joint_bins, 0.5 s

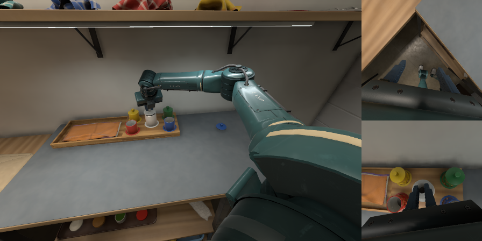R joints 95 46 -101 77 -113 64 57, 651 -346 125, 51 -19 -84, -33 -94 1, 15. L joints 78 59 -71 120 -98 97 59, 417 239 139, 14 0 -99, 0 -100 0, 80. Torso joints 401. Base. Head -42 36. Camera 94 -58 485, 60 -54 -59, -67 -74 0

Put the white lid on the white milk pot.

126 128 127 129 126 126 130 22 128 128 128 128 128 128 128 184 128 128 128 128 128 128
